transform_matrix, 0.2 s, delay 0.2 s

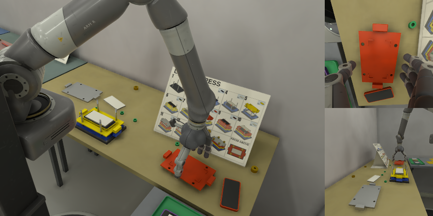R 358 -417 58, 0 -1 -100, 98 -21 0, 129, tips 0 -77 176, 30 75 178, 0 75 178, -30 75 178. Base. Camera -333 -577 794, 75 31 -58, 43 -90 7
matrix: 0.214 0.977 0.000 0.358 0.977 -0.214 -0.008 -0.417 -0.007 0.002 -1.000 0.058; gripper: 0.129; thumb: 0.000 -0.077 0.176; index: 0.030 0.075 0.178; middle: 0.000 0.075 0.178; ring: -0.030 0.075 0.178
base: 0.000 0.000 0.000

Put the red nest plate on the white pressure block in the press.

matrix: 0.215 0.977 0.001 0.357 0.977 -0.215 -0.006 -0.417 -0.006 0.002 -1.000 0.052; gripper: 0.130; thumb: 0.000 -0.078 0.176; index: 0.030 0.076 0.178; middle: 0.000 0.076 0.178; ring: -0.030 0.076 0.178
